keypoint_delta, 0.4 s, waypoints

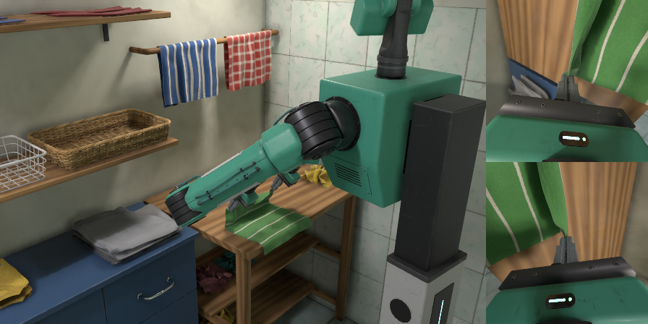R 122 803 1695, -40 84 37, -61 -55 58, 2. L -43 802 1525, -40 84 38, 62 55 -56, 2. Base. Camera 894, 0 38 92, 100 0 0

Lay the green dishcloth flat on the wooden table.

R531532470483485518490488511 L529533474481485515489487509 B500500500
